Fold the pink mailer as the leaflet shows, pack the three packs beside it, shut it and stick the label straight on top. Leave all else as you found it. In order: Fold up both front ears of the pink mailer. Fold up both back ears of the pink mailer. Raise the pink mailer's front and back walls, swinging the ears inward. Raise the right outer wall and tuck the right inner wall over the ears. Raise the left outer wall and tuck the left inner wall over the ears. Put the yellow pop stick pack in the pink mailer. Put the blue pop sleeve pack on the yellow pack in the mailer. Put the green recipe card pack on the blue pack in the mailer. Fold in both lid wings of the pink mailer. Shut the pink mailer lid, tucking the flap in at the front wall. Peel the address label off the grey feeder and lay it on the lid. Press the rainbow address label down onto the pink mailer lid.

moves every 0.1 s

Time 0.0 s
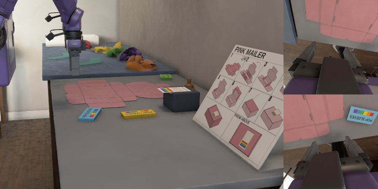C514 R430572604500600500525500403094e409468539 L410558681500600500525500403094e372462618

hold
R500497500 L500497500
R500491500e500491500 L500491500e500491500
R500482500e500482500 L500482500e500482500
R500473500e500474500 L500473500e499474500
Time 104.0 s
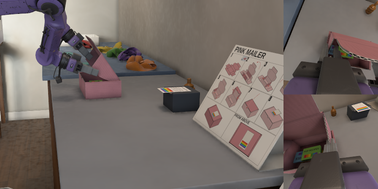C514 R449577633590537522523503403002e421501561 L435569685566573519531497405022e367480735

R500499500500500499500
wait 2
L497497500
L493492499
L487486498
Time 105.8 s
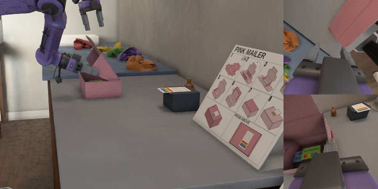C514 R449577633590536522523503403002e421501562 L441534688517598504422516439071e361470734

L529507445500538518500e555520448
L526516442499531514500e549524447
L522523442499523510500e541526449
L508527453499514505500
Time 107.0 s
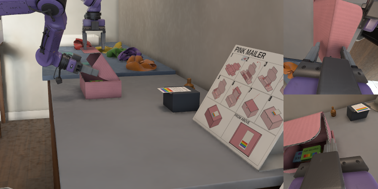C514 R449577633591536522522503403002e421502562 L442557662500600500404500474070e380482716

L506524503e506516500
L508519503
L508514503500499499472
L506510503
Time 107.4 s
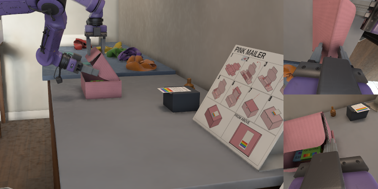C514 R450577633591537521522502402002e421502562 L444562662499600500403499474053e382487715

L504505503500499499500
hold
hold
hold
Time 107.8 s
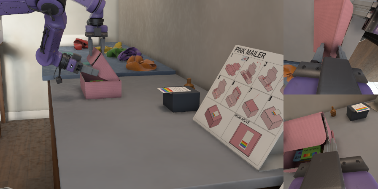C514 R449577633591536522522502403002e421502562 L445562663500600499404500474043e382487715

hold
L500504501501499500496
hold
hold
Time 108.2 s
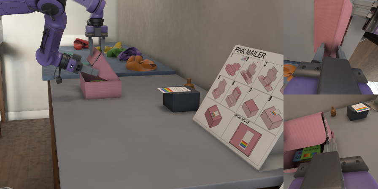C514 R449577633591536522522503403002e421502562 L445563663500600500404500474041e382487715

L500503501
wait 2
R500499499501499500512
R499498497
R494498495
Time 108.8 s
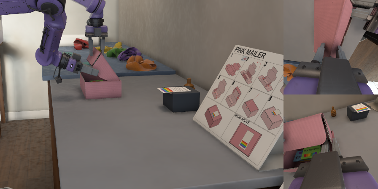C514 R449577633590536523523503403014e421501561 L445563663500600500404500474041e382487715

R488497493
R483496492
R483494489499500502506e498503483 L500503501
R492493479496500510500e493484469 L497506500500500496500
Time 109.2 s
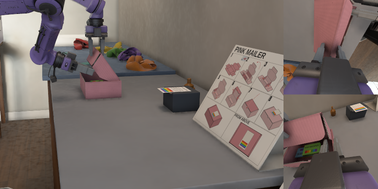C514 R444575630590537523523503403020e420502558 L445563663500600500404501474041e382487715

R504492469493500520500 L494510499502500491500
R513491466491499528500 L489517499505499483500
R517490468490499532500 L485523499507499478500e489486511
R518490474490499533500 L483527498508499474500e491486506
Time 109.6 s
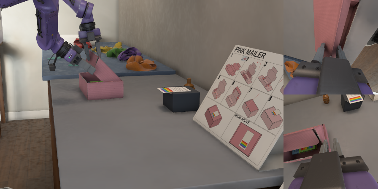C514 R447573620577561519524500403020e414488544 L442567662516599504405517473040e380484718

R518490481491499532500 L484529498508500472500e495486498
R514491490494499523500 L487529498507500472500e501490489
L489529498506501477500
R503498499 L490522498501502497500
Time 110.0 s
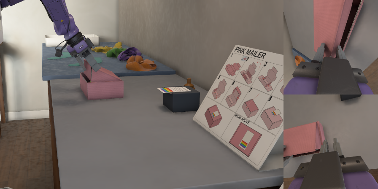C514 R451570615555582514525500403020e408478539 L437577661548587513417550476041e380480716

L489515497496502518513
L488510497492502531500e502516510
L486510496491502531529e504521509
L487513496493501522500e504520507
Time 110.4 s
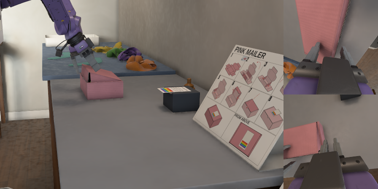C514 R452570615555582514525500403020e408478539 L433581660525597507406526476070e381484717

L489514496496501512505e504515502
L492517498499500506500e504513500
L496517499
L498515500500500502500
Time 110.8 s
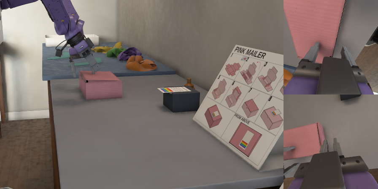C514 R452570615555582514525500403020e408478539 L431586659514599504404514476075e382489717

L499511500
L500506500
L500501500
L499487500
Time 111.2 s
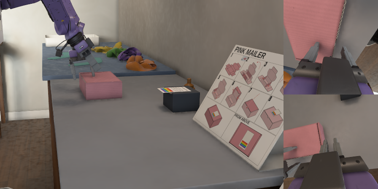C514 R452570615555582514525500403020e408478539 L430588659513599503404514476075e382490717

L497475500
L498474499
L498484499
hold
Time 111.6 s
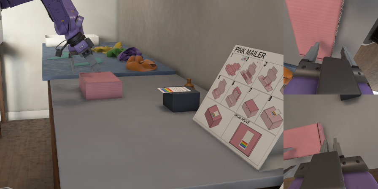C514 R452570615555582514525500403020e408478539 L430581659513599503404514476075e381486718

hold
hold
hold
R499500500501500500500
